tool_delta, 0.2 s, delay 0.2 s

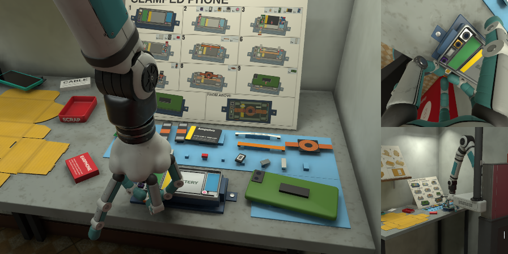R -94 464 443, 1 100 0, 88 -1 -48, 12, tips 0 -12 133, 103 -34 137, 8 12 133, -8 12 133, -103 -34 136. Base. Camera 485, -2 57 82, 100 4 0

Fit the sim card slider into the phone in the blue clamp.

R492496480501500497509t500493500i504499497m504504500r496504500l496499497
